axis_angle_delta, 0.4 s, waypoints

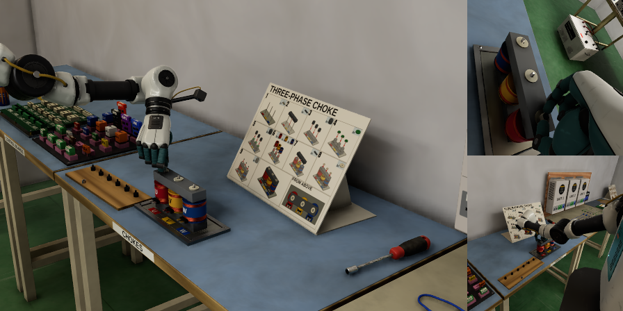R 409 -563 101, 0 0 -100, -87 -49 0, 4, tips 18 32 106, 19 58 108, 7 45 63, -10 42 56, -22 42 51. Base. Camera -654 -1461 663, 78 51 -35, 54 -84 -1

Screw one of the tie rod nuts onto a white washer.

position: 0.0 -0.1 0.0; rotation: 0.01 0.01 1.00 12.3; gripper: 0.4; thumb: 0.0 0.1 0.0; index: -0.1 0.3 0.0; middle: 0.0 -0.2 0.8; ring: 0.1 -0.3 0.5; little: 0.1 -0.2 0.5
base: 0.0 0.0 0.0
